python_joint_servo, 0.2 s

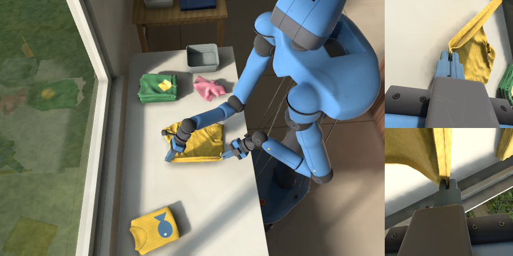R joints -26 20 90 0 -71 -146, 632 51 125, 57 28 -77, 3 93 36, 4. L joints -44 -35 139 -29 -64 89, 347 96 124, 74 -11 -66, 41 -71 58, 5. Torso joints 668. Base. Camera 601 943 1676, -7 -56 -83, -98 19 -5
right.servo_j([-0.451, 0.352, 1.568, -0.001, -1.231, -2.541])
right.gripper.move(0.004)
left.servo_j([-0.760, -0.614, 2.420, -0.505, -1.116, 1.555])
left.gripper.move(0.005)
torso.move(0.668)
base.move(0.000, 0.000, 0.000)

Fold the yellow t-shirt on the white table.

right.servo_j([-0.442, 0.332, 1.598, 0.011, -1.240, -2.558])
right.gripper.move(0.006)
left.servo_j([-0.827, -0.612, 2.421, -0.544, -1.152, 1.614])
left.gripper.move(0.006)
base.move(0.005, 0.007, -0.005)
